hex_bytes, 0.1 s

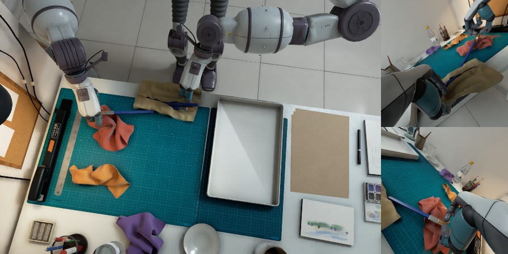R -327 970 345, -5 100 0, 19 1 -98, 1, tips 24 42 133, 27 72 135, 9 56 78. L -2 992 454, -7 100 0, 28 2 96, 26, tips 21 -35 153, 30 -81 154, 6 -81 154. Base. Camera 1038, 1 96 29, 100 -1 0

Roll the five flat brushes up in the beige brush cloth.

800800800800800800FFF8008008008008008008008008007F67E67B281980583BC368008008008008008008007F1800800800800
